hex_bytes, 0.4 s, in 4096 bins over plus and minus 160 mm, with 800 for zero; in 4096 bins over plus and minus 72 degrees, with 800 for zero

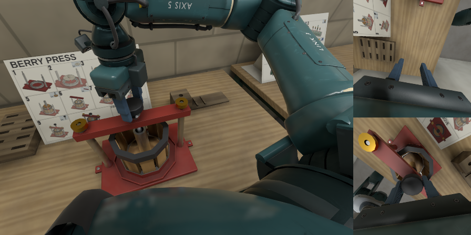R -105 244 257, 0 100 0, 26 0 97, 51. L -476 195 153, 0 100 1, 24 1 -97, 44. Base. Head -28 47. Camera 484, 0 74 68, 100 0 0

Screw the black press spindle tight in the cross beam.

8008008007FD802B58A6A8008008008008008009A5800800800800800
